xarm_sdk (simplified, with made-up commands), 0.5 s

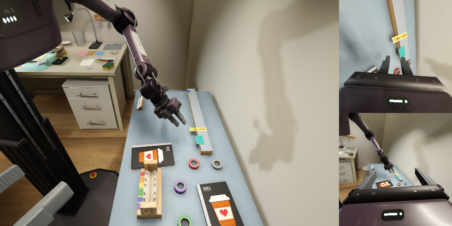R 363 -319 414, 27 96 -7, 92 -24 32, 110. L 522 171 104, 63 2 -78, 77 -15 62, 30. Base. Camera 547 -402 628, -10 77 -63, 99 16 3
right.set_servo_cartesian([363.3, -319.5, 413.8, 102.2, -71.2, 152.7])
right.set_gripper_position(850)
left.set_servo_cartesian([522.0, 171.2, 104.4, 141.5, -6.3, 84.0])
left.set_gripper_position(234)
base.move(0.0, 0.0, 0.0)

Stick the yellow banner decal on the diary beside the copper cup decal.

right.set_servo_cartesian([363.4, -319.5, 413.6, 102.2, -71.2, 152.7])
left.set_servo_cartesian([547.3, 205.0, 66.3, 132.6, -0.7, 99.6])
base.move(0.0, 0.1, 0.0)
